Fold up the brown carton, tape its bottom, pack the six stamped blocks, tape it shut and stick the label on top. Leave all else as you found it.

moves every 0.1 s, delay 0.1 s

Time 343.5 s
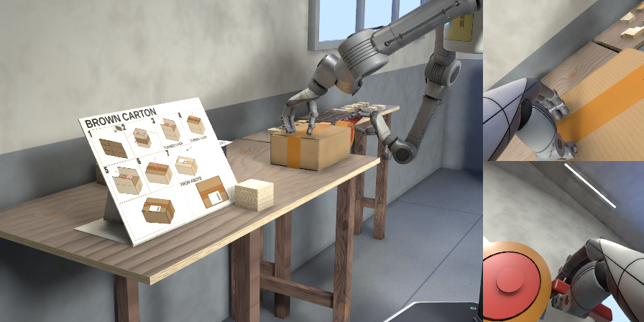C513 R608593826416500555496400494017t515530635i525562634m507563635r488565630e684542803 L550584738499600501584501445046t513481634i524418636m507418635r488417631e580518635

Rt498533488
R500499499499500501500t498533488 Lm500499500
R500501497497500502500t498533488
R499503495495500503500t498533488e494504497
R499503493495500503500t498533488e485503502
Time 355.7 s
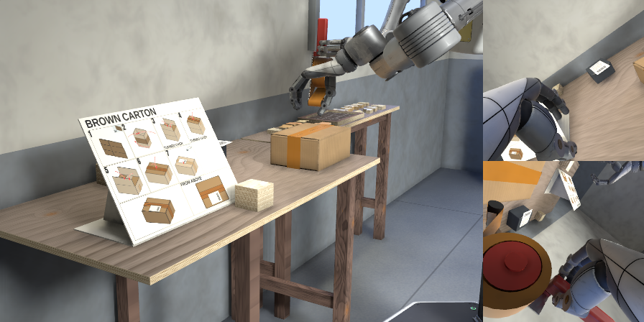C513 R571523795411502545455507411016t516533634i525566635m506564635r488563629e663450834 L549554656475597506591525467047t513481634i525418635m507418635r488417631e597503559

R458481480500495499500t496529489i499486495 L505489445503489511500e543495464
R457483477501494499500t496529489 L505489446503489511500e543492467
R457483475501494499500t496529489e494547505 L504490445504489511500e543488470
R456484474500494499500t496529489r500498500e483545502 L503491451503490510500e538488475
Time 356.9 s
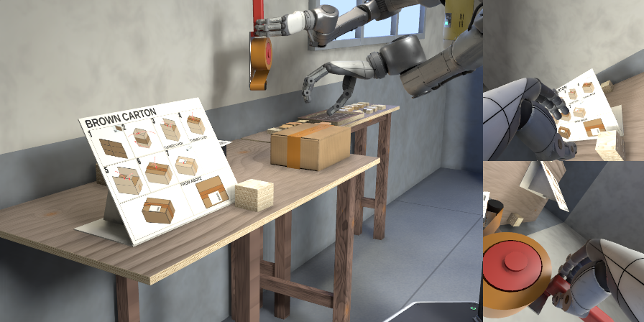C513 R515505761403505524477510403016t516533634i526566635m506564635r489563630e635484832 L551546620450586504586550494047t513481634i525418635m507418635r488417631e628496535

R469489458501494499500t496529489
R470490456501494499500t496529489
R472491454501494499500t496529489
R473491454501494498500t496529489e455496474
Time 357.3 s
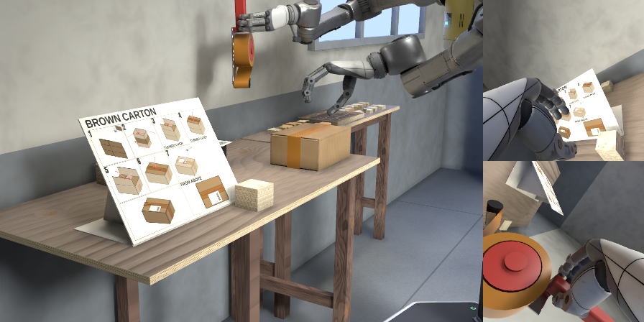C513 R501501744402506516484510402016t516533634i526566635m506564635r489563630e616485824 L551546620450586504586550494047t513481634i525418635m507418635r488417631e628496535

R474491454500494498500t497529489e457492473
R474491453500494499500t497529489
R474491453501494499500t497529489
R478492458501494499500t497529489
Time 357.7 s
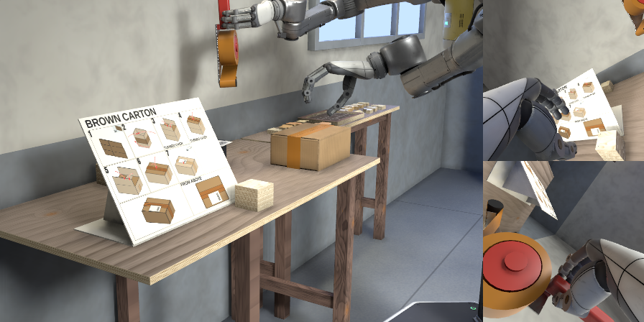C513 R490498725401508509492511401016t516533634i526566635m506564635r489563630e598483813 L551546620450586504586550494047t513481634i525418635m507418635r488417631e628496535

R484493468501495499500t497529489
R491496480t497529489i497486495
R498497490t497529489
R501498497t497529489
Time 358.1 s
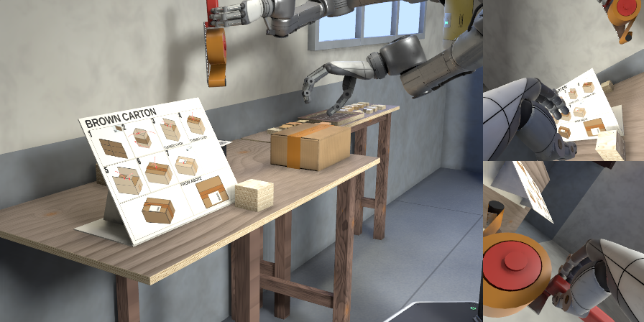C513 R483497713400509504497512401016t516533634i525566635m506564635r489563630e588481804 L551546619450586504586550494047t513481634i525418635m507418635r488417631e629496535

Rt497529489
Rt497529489
Rt497529489
Rt497529489
Rt497529489 B503502501
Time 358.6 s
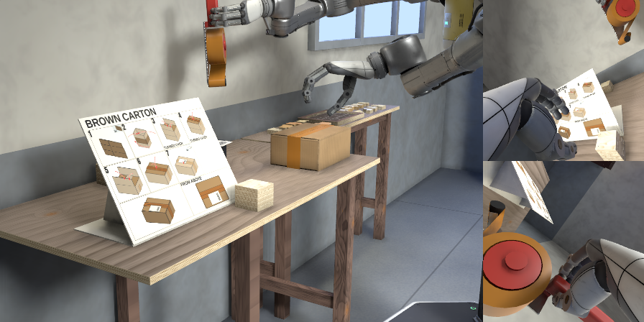C513 R483497713400509504498512401016t516533634i525566635m506564635r489563630e588481803 L551546619450586504586550494047t513481634i525418635m507418635r488417631e629496535

Rt497529489 B510506503
Rt496529489 B517511504
Rt496529489 B524516506
Rt496529489 B530520508
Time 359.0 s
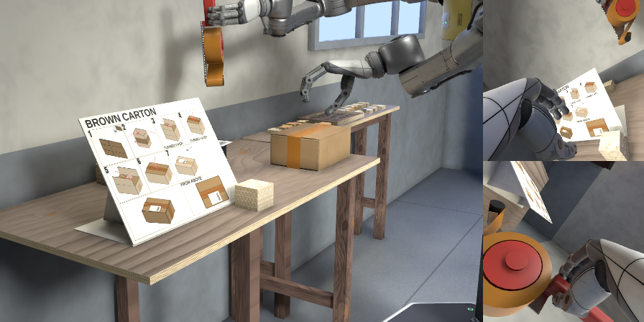C513 R480496709400509503498511401016t516533634i525566635m506564635r489563630e583481799 L549546617450586503586551494047t513481634i525418635m507418635r488417631e626496532

Rt496529489 B536524510
Rt496529489 B541527511
Rt496529489 B545530512
Rt496529489 B549532513
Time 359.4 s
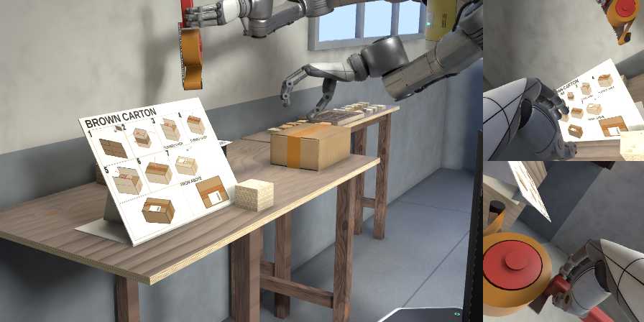C513 R464497693400509500501512401016t516533634i525566635m506564635r489563630e565481786 L535546602450586502586550497047t513481634i525418635m507418635r488417631e615496521

Rt496529489 B552535514
Rt496529489 B554536514
Rt496529489 B555537514
Rt496529489 B556537515
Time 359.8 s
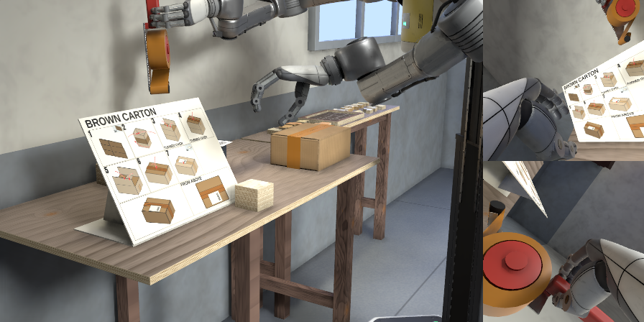C513 R442497669400509496505512401016t516533634i525566635m506564635r489563630e540481767 L517546582450586500586550500047t513481634i525418635m507418635r488417631e601496503

Rt496529489 B554536515
Rt496529489 B553535514
Rt496528489 B550533513
Rt496528489 B546530512
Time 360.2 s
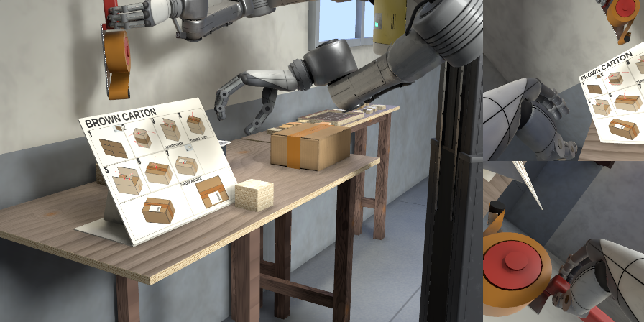C513 R420497642401509492509512401016t516533634i524566635m506564635r489563630e513481745 L499546558450586498586550504047t513481634i525418635m507418635r488417631e586496484

Rt496529489 B541527511
Rt496528489 B536524510
Rt496528489 B531521509
Rt496528489 B525516507
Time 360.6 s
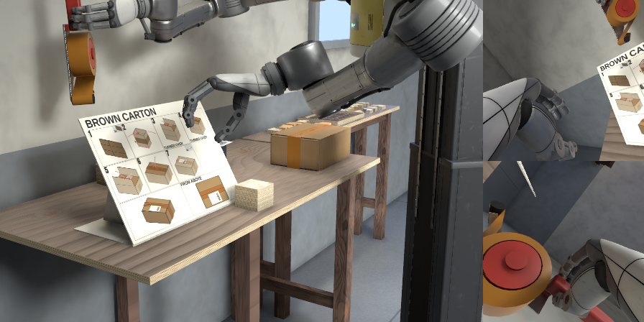C513 R403497621401509489513512401016t516533634i524567635m506564635r489563630e494481727 L485546540450586496586550507047t513481634i525418635m507418635r488417631e575496468

Rt496528489 B518512504
Rt496528489 B511507503
Rt496528489 B505503501
Rt496528489
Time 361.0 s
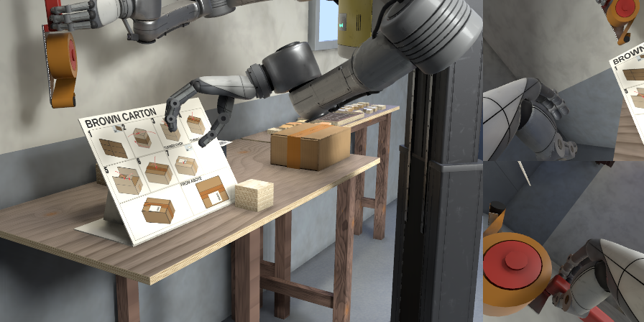C513 R396497611401509487514512402016t516533634i524567635m506564635r489563630e485481718 L479547531450587496586550508047t513481634i525418635m507418635r488417631e570496461

Rt496528489i499485494
Rt496528489
Rt496528489
Rt496528489i497486495r499498499
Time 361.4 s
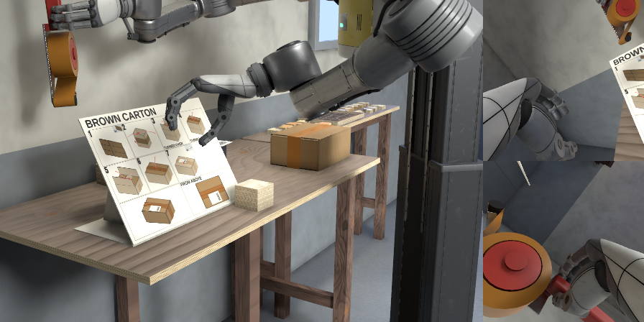C513 R397496612401509487514512402016t516533634i526566635m506564635r489563630e485481718 L479546531450586495586550508047t513481634i525418635m507418635r488417631e570496461

Rt496528489
Rt496528489
Rt496528489
Rt496528489
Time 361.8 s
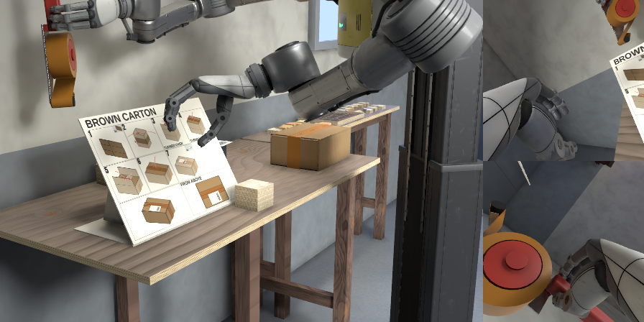C513 R396497611401509487514512402016t516533634i524567635m506564635r488563630e485481718 L479546531450586496586550508047t513481634i525418635m507418635r488417631e570496461

Rt496528489m500488494
Rt496528489e498495498
Rt495528489e495483496
Rt495528490m500489495e495473497
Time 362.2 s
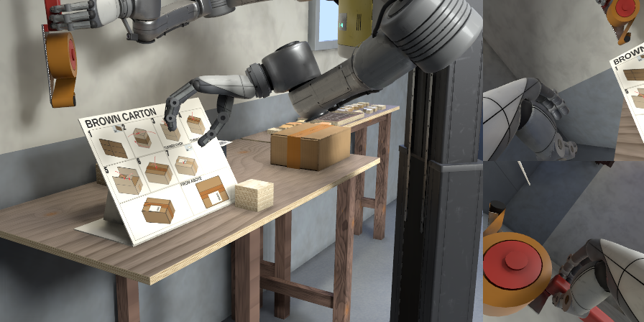C513 R396497611401509487514511402016t516533634i524567635m507564635r488563630e484480718 L479546531450586496586550508047t513481634i525418635m507418635r488417631e570496461

Rt495528490e494471495
Rt495528490r500499500e495470494
Rt495528489e495466492
Rt495528489e495466490
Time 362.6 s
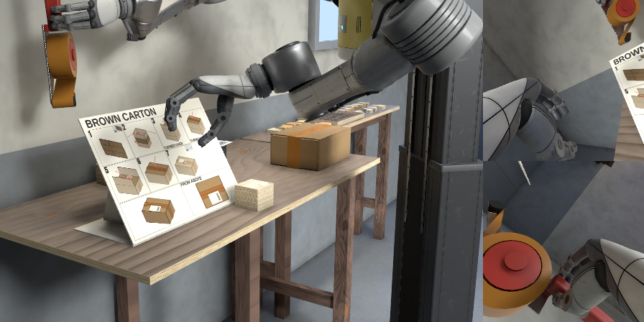C513 R396497611401508487514511402016t516533634i524566635m507564635r488563630e483469717 L479546531450586496586550508047t513481634i525418635m507418635r488417631e569496461

Rt495528489r500498499e495467487
Rt495528490e495464483
Rt495528490e496465482
Rt495528490
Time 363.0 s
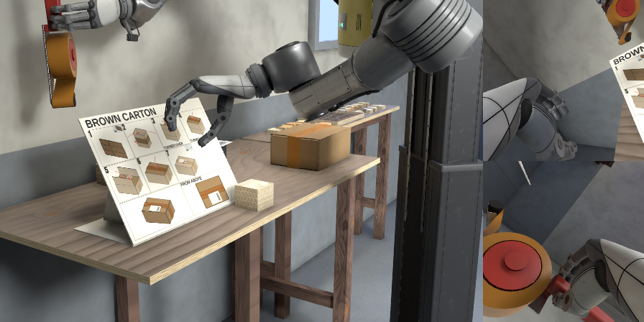C513 R396497612401508487514511402016t516533634i525566635m508564635r488563630e481454712 L479546531450586495586550508047t513481634i525418635m507418635r488417631e570496461

Rt495528489
Rt495528489
Rt495528489
Rt495528490
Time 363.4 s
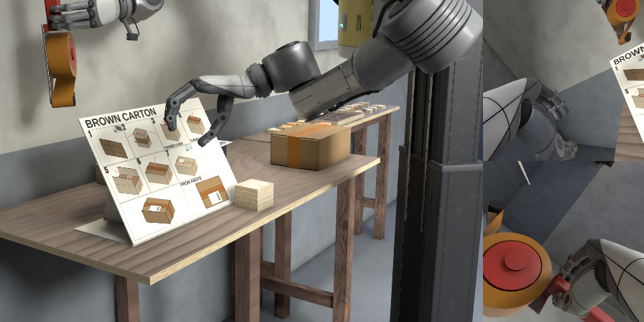C513 R396497611401509487514512402016t516533634i525566635m508564635r488563630e481449710 L479546531450586496586550508047t513481634i525418635m507418635r488417631e570496461

R501504499t495528490
R500512497t495528490e494508492
R498524495501500499500t495528489e491513487
R496534494501501498500t495528489e489523485
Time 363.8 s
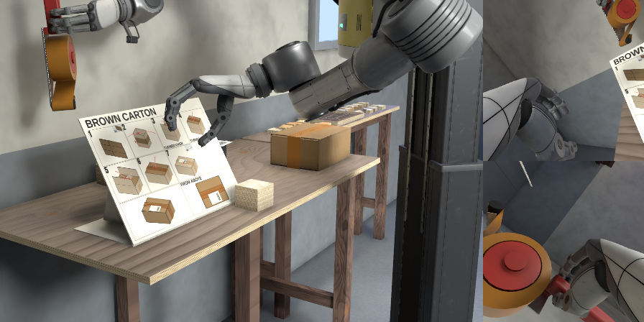C513 R396499611401509487514512402016t516533634i525566635m508564635r488563630e480450709 L479546531450586495586550508047t513481634i525418635m507418635r488417631e570496461

R496541493501501498500t495528489e489530485
R496542492501501498500t495528490e490530484
R497542492t495528490e490529480
R497541492501500498500t495528490e491529481
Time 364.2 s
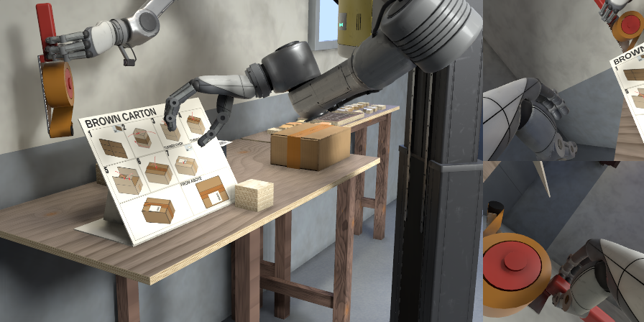C513 R393517608401512488513512402016t516533634i525566635m508564635r488563630e476460703 L479546531450586496586550508047t513481634i525418635m507418635r488417631e570496461

R497541492501500498500t495528490e493530481
R496542493501501498500t495528489e494533480
R496543494501502497500t495528489r501499500e496531480
R495542495501502496500t495528489e497530479
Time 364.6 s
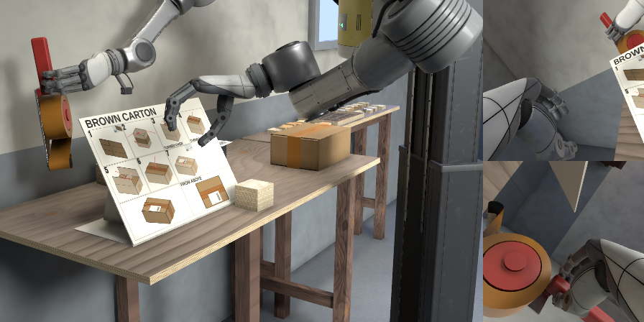C513 R391535604402515489513513402016t516533634i524566635m508564635r488563630e473473695 L479546531450586496586550508047t513481634i525418635m507418635r488417631e570496461

R494537496501503495500t495528490e497526478
R492533497501504493500t495528490r500498499e499522480
R491527498500505492500t495528490e499517480
R490522498500506491500t495528490
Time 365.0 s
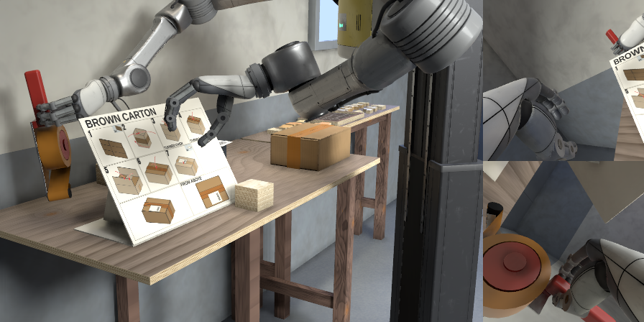C513 R388553602403522493510513401016t516533634i525566635m508564635r489563630e473484687 L479546531450586496586550508047t513481634i525418635m507418635r488417631e570496461

R490520498501506491500t495528489r500499500
R490517499500506491500t495528489
R491513501500508491500t495528489
R493507504499511492500t495528489
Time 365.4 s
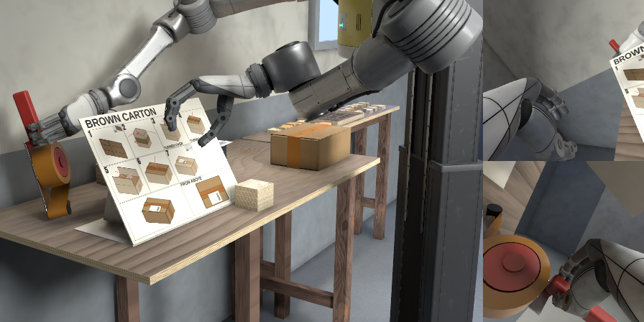C513 R382564601406534501503512401016t516533634i524566635m508564635r489564630e473490680 L479546531450586496586550508047t513481634i525418635m507418635r488417631e570496461

R495502505499514493500t495528490r500498499
R495501506499515493500t495528490
R496500506500513494500t495528490
R497499506500510496500t495528489i499486495r500499500
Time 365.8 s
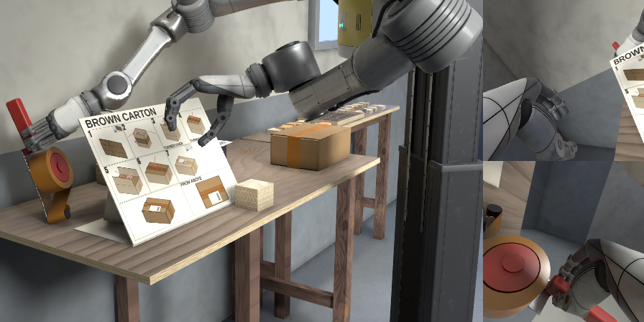C513 R379567603412545517486511402016t516533634i524566635m508564635r489563630e471488673 L479546531450586495586550508047t513481634i525418635m507418635r488417631e570496461

R499498504500507498500t495529489
Rt495529489
R501498502501501500500t495528489r500498499
Rt495528489
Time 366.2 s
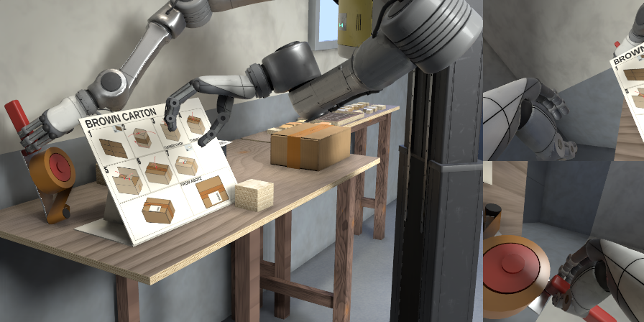C513 R378568605417549526477511403016t516533634i525566635m508564634r489563630e471485669 L479546531450586496586550508047t513481634i525418635m507418635r488417631e570496461

R502498501t495529489
R502498502500502499500t495529489
R501499504499505498500t496528489
R499500507499509496500t496528489
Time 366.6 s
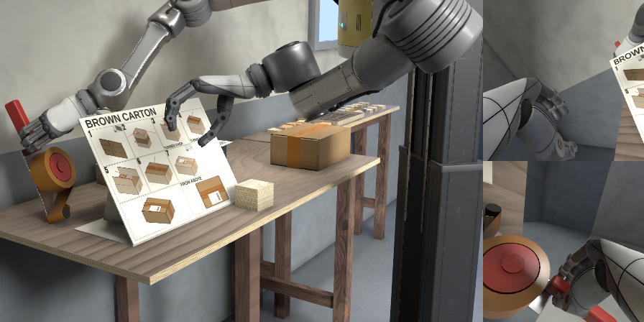C513 R378568606418550528474511404016t516533634i525566635m508564634r489563630e471485669 L479546531450586496586550508047t513481634i525418635m507418635r488417631e570496461

R498501509498512495500t496529489
R498502510498514494500t496529489e501503490
R499502512497515494500t496529489e501506493
R501503514497515494500t496529489e500507493
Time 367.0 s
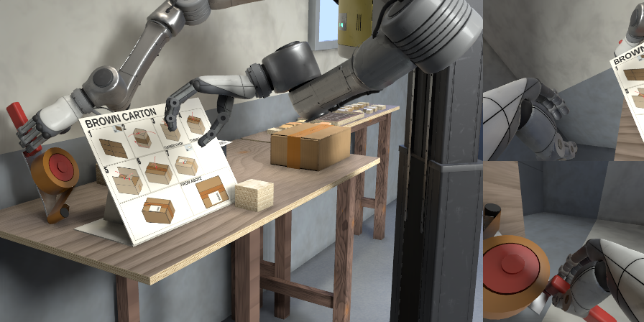C513 R377569610428557540459511410016t516532634i525566635m508564634r489563630e470484666 L479546531450586496586550508047t513481634i525418635m507418635r488417631e570496461

R502504514496515494500t496529489r500499500e501508495
R503505514496515494500t496529489e502508496
R504505514496515494500t496529489e501506493
R505505514496515495500t496529489r500498499e501504493
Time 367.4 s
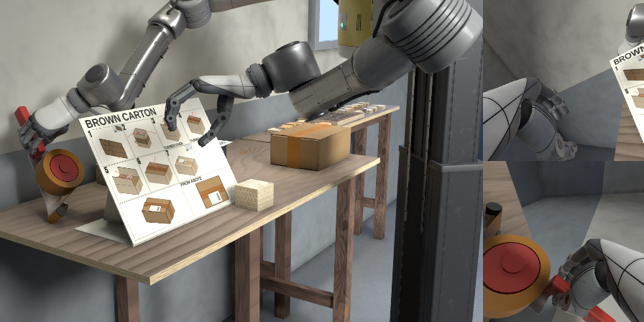C513 R377572616443565550441510420016t516532634i525566635m508564634r489563630e471485665 L479546531450586496586550508047t513481634i525418635m507418635r488417631e570496461

R506505514495515495500t496529489m498489495e500503493
R507506515495515495500t496529489e501503495
R508505515495515495500t496529489
R509506515494515496500t496529489
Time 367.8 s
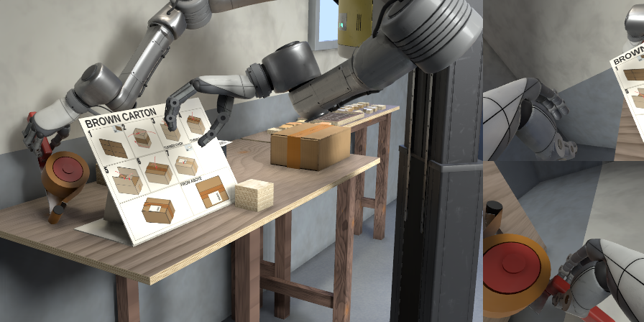C513 R380575622460573555425509434016t516532634i525566635m506564634r489563630e471486664 L479546531450586496586550508047t513481634i525418635m507418635r488417631e570496461

R509506515493515496500t496529489r500499500
R509508516492514496500t496529489
R509509516492513496500t496529489
R511510515492513496500t496529489r500498499
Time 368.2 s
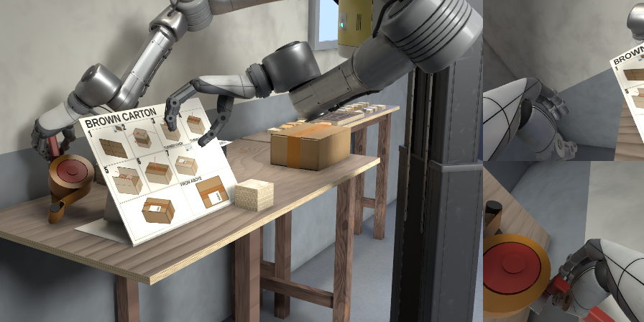C513 R384579628476581553413507450016t516532634i525566635m506564634r489563630e471487667 L479546531450586496586550508047t513481634i525418635m507418635r488417631e570496461

R512509514491514496500t496529489
R512510514491513497500t496529489e501506507
R511511514491513497500t496529489m500489495e503507509
R508512513490513498500t496529489e503510507
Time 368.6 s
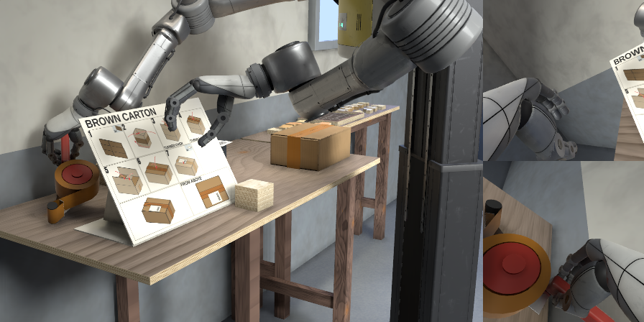C513 R389585633490589545406506467016t516532634i525566635m506564634r489563630e472489672 L479546531450586496586550508047t513481634i525418635m507418635r488417631e570496461

R503513513490513498500t496529489e505513505
R500514512489512499500t496529489e505515503
R499514510489512500500t496529488e505516501
R499514509489512500500t496529488e505517500
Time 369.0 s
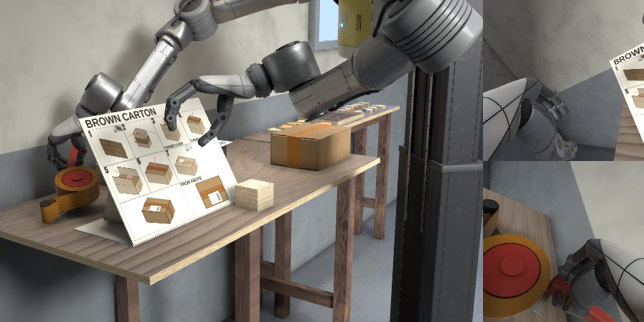C513 R390591637499595531401504484016t515532634i525565635m507564634r489563630e473494676 L479546531450586496586550508047t513481634i525418635m507418635r488417631e570496461

R501515507489512500500t497530489i498488496e506519499
R502515504490513501500t497530489e507519497
R502514501491513502500t497530489e506519494
R503514498491513503500t497530489e506519493
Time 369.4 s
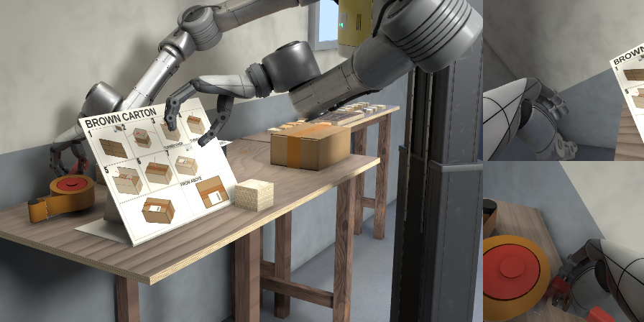C513 R390599639503599515400503502017t515532634i525565635m507564634r489563630e475501677 L479546531450586496586550508047t513481634i525418635m507418635r488417631e570496461

R503514496491514503500t497530489e507519490
R503512495492512502500t497530489e507517489
R503508496494509502500t497531489m500490496e505513491
R503504498496506501500t497531489e504509493
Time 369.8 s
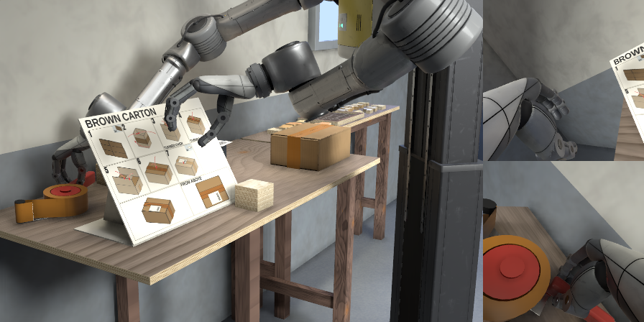C513 R390605636501600503402501520016t515531634i525565635m507564634r489563630e478508676 L479546531450586496586550508047t513481634i525418635m507418635r488417631e570496461

R502501500t497530489e502505494
Rt497530488e501502495
Rt497530488
Rt497530488
Rt497529489
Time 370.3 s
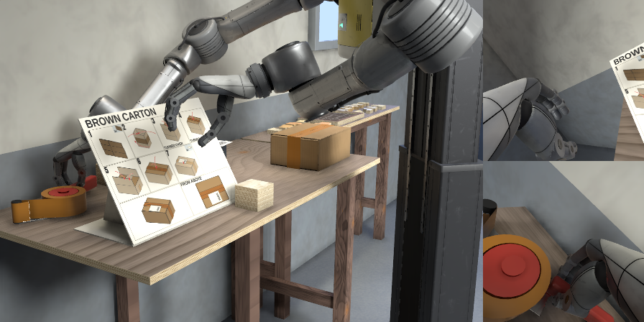C513 R390606636501600500403501524016t516532634i526565635m508564635r489564630e479510675 L479546531450586496586550508047t513481634i525418635m507418635r488417631e570496461

Rt497529489
R502498502t497529489
Rt497529489
Rt497529489
Rt497529489
Rt497529489
R501499501t498521493i498491497m499492497r500498499 L502499502t500498500i499502500m500502500r500502500
Rt499506498i499497499m500498499r500499500 L506499504500503502500t501495500i499505500m500505500r500505500
Rt500499500i500501500m500501500r500501500 L511500506501506505500i500505500r500505500
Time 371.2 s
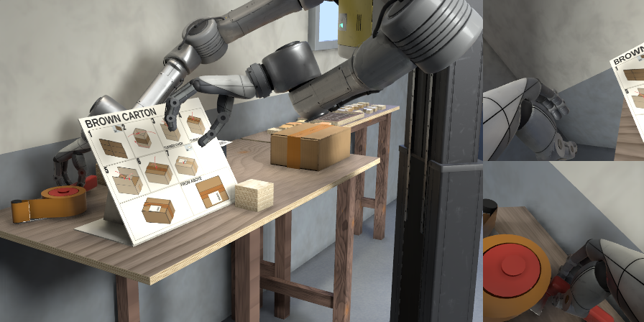C513 R390606636501600500403501524017t515532634i525565635m507564635r489564630e479510675 L479546531450586496586550508046t514480634i525418635m507418635r488418631e570496461

L517501509502509508500t501496500i500505500m500505500r500505500
Ri500501500m500501500r500501500 L522502512502512510500t501496500i500504500m500504500r500504500
Rt500500499i500501500m500501500r500502500 L524502514503514510500t500499500i500501500m499500500
Rt500498500i500503500m500503500r500504500 L523503514503514510500t500493499i500504500m500502500e519497497
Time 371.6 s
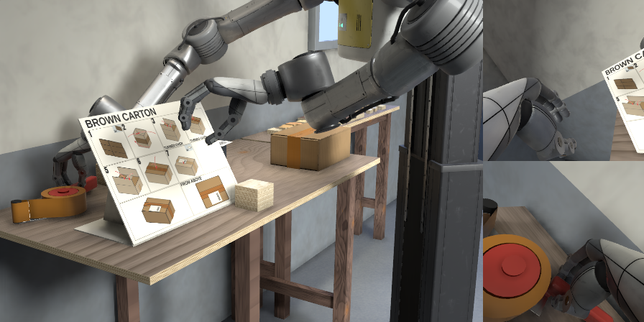C513 R390606636501600500403501524021t515530634i525567635m508566635r489565630e479510675 L485546535441581504581559499034t514475634i525425635m507425635r489424631e577497460

Rt499494500i500507500m500508500r500508500 L523503513503514511500t500499500i500501500m500501500e516495497
Rt499492500i500510500m499511500r500511501 L523503514502515511500t500497500i500502500m500501500
Rt499491500i500511500m499512500r500512501 L523504514502515510500t500501500i500499500
R502497501t499491500i500511500m499511500r500512501 L523504513503515510500t500501500
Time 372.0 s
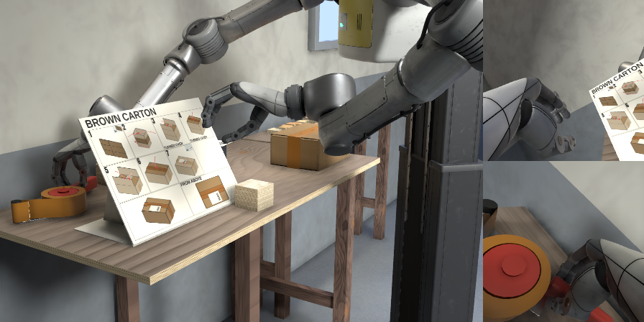C513 R390606636501600500403501524033t514525634i525574635m507574635r489573630e479510675 L494547541431570519568572486029t515472634i525427635m507426635r489426631e585496459

R502487501t499491500i499511500m500511500r500512500 L523503513503514510500
R502475501r500508500 L521503513502514509500
R502461502e492472520 L517502511502511507500
R504453505i500501500e492464526 L512501508501508505500
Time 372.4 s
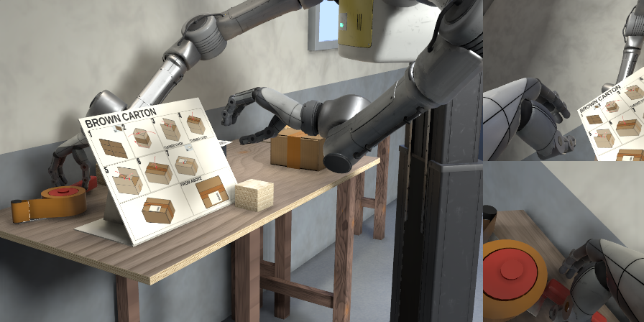C513 R391601636500600500403500524057t513514634i525588635m507588635r489588631e478506678 L504548547427558535553581476030t515472634i525426635m506426635r489426631e588495458

R510451511e494464531 L506500505
R517455519e500465538 L502499502500502500500
R524462527499501499500e505469542
R530470533499502499500e510473544
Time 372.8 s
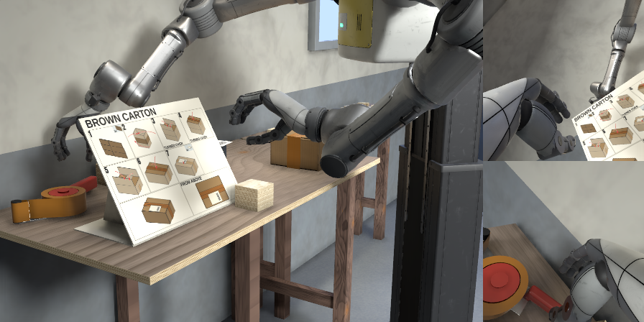C513 R394581640500600500403499524060t512513634i525589635m507589635r489589631e476491693 L507549549427555541548584473030t515472634i525426635m506426635r489426631e587495458

R533476537500502499500
R534478538
R534479537500501499500
R535480538500502499500e522479539
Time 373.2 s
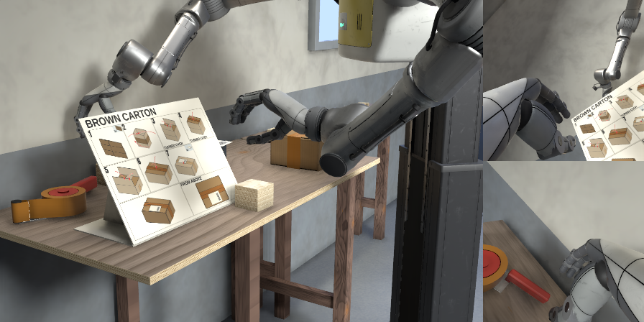C513 R407570654499600500403499526060t512513634i525589635m507589635r489589631e482481713 L507549549427555541548584473030t515472634i525426635m506426635r489426631e587494458

R535481538500502498500e523477536
R535481538500502498500e525478534
R536483537500502499500
R537484538500502499500 L501499501
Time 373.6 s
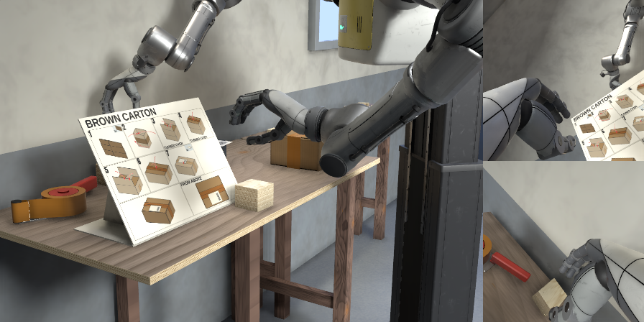C513 R421562670499600500404499529060t512513634i525589635m507589635r489589631e492472730 L507549549427555541548583473030t515472634i525426635m506426635r489426631e587495458

R538488538
R539490538500502499500
R540492538e537482526
R540492537500502499500e538478524
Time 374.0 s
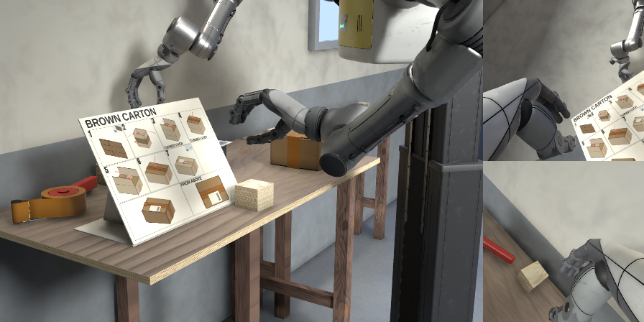C513 R436556686499600500405499531060t512513634i525589635m507589635r489589631e507465744 L507549549427555541548584473030t515472634i525426635m506426635r489426631e587495458

R539492537
R539492537500502499500
R540492537500502499500
R540492537500502499500
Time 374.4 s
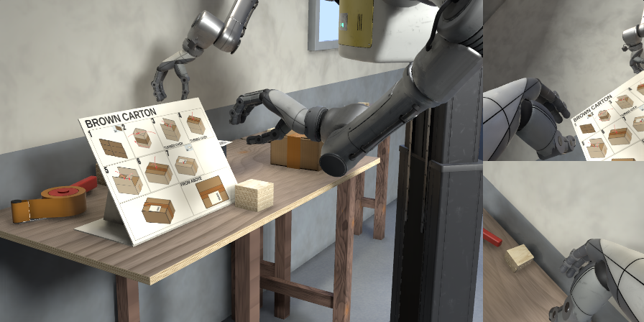C513 R452552702499600500406499533060t512513634i525589635m507589635r489589631e525456754 L507549549427555541548584473030t515472634i525426635m506426635r489426631e587495458

R539492537
R539491536500502499500
R539491536
R539491536500502500500
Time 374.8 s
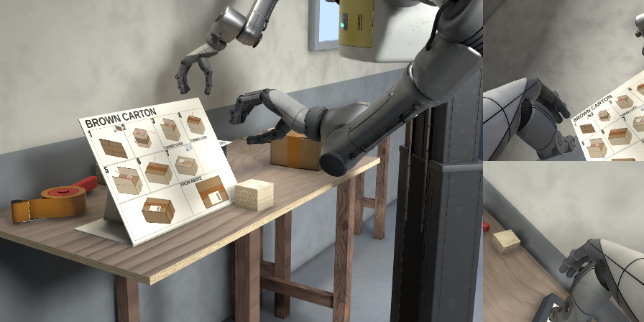C513 R469549718500600500407500536060t512513634i525589635m507589635r489589631e545446758 L507549550427555541548584473030t515472634i525426635m506426635r489426631e587495458

R539492536
R539492536499502499500e542475494
R539491537
R536491534500502500500
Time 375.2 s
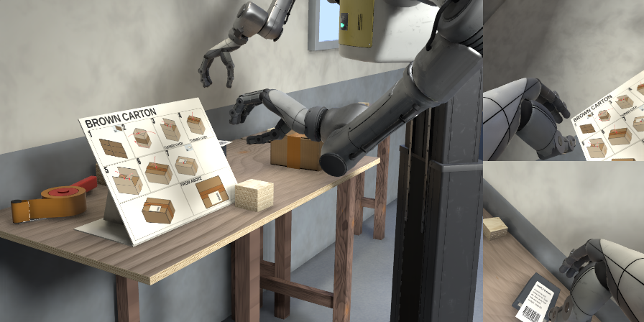C513 R485546733500600500408500538060t512513634i525589635m507589635r489589631e563434757 L506549549427555541548584473030t515472634i525426635m506426635r489426631e587495458

R530494528
R521496519
R511498510
R504499503
